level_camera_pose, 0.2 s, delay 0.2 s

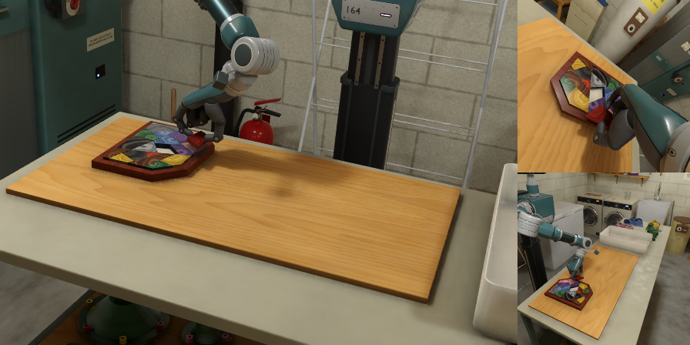R -82 596 1383, -1 100 0, -90 -1 44, 17, tips 17 25 107, 17 68 108, 7 45 62, -10 43 56, -22 42 51. Base. Camera 656, 3 43 90, 100 -7 0
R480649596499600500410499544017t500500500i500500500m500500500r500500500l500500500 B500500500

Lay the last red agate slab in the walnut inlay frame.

R466650598499600499402499479002t500505498i501493497r500499499
